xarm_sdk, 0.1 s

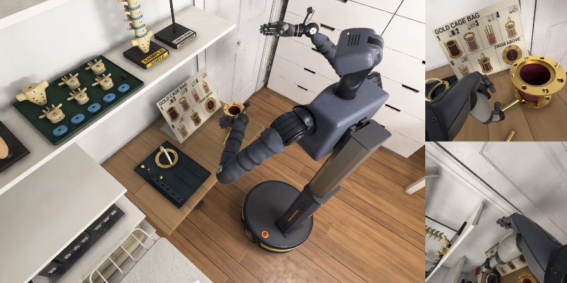R 601 -123 1373, 1 100 -4, 100 -1 -9, 96, tips 15 -12 123, 21 106 124, 4 106 125, -13 107 122, -28 104 102. L 465 192 951, 13 -29 -95, -89 -47 2, 13, tips 17 -28 106, 17 -67 108, 6 -43 74, -10 -40 66, -21 -39 60. Base. Camera -243 752 2058, 48 -30 -82, -53 -85 0
right.set_servo_cartesian([600.7, -123.3, 1372.5, -114.3, -84.6, 23.7])
right.set_gripper_position(850)
right.move_thumb(14.9, -12.1, 123.1)
right.move_index(21.1, 105.7, 124.2)
right.move_middle(3.9, 106.3, 125.3)
right.move_ring(-12.5, 106.7, 121.6)
right.move_little(-28.1, 104.4, 102.2)
left.set_servo_cartesian([464.6, 192.1, 950.7, 178.9, -18.7, -61.9])
left.set_gripper_position(111)
left.move_thumb(17.1, -27.6, 106.4)
left.move_index(17.2, -67.0, 107.8)
left.move_middle(6.4, -43.3, 74.3)
left.move_ring(-9.7, -40.5, 65.8)
left.move_little(-21.3, -39.3, 59.6)
base.move(0.0, 0.0, 0.0)

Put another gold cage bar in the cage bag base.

right.set_servo_cartesian([600.7, -123.2, 1372.5, -114.3, -84.6, 23.6])
right.move_thumb(14.9, -12.0, 123.1)
left.set_servo_cartesian([456.6, 206.3, 921.1, 178.6, -13.1, -60.3])
left.set_gripper_position(135)
left.move_thumb(17.1, -24.6, 106.4)
left.move_index(17.2, -64.9, 107.8)
left.move_middle(6.4, -44.3, 74.3)
left.move_ring(-10.6, -40.5, 65.8)
left.move_little(-21.3, -38.3, 59.6)
base.move(-0.2, 0.1, 0.0)
